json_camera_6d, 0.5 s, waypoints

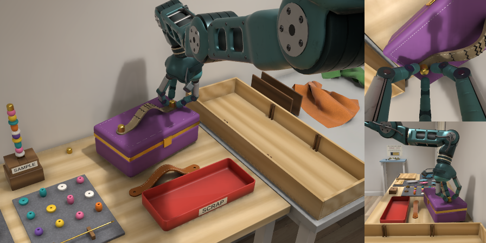R -26 -60 1225, -27 70 66, -88 -45 13, 24, tips 0 -21 151, 18 10 152, -18 10 152. Base. Camera 754, 3 -83 -56
{"arm": {"position": [-0.026, -0.060, 1.225], "rotation": [-0.386, 0.548, -0.742, -0.883, -0.451, 0.127], "gripper": 0.024, "thumb": [0.000, -0.021, 0.151], "index": [0.018, 0.010, 0.152], "middle": [-0.018, 0.010, 0.152]}, "base": [0.000, 0.000, 0.000]}

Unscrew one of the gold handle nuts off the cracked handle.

{"arm": {"position": [-0.028, -0.061, 1.224], "rotation": [-0.998, -0.066, -0.015, 0.043, -0.782, 0.622], "gripper": 0.026, "thumb": [0.000, -0.021, 0.152], "index": [0.019, 0.011, 0.153], "middle": [-0.019, 0.011, 0.152]}, "base": [0.000, 0.000, 0.000]}
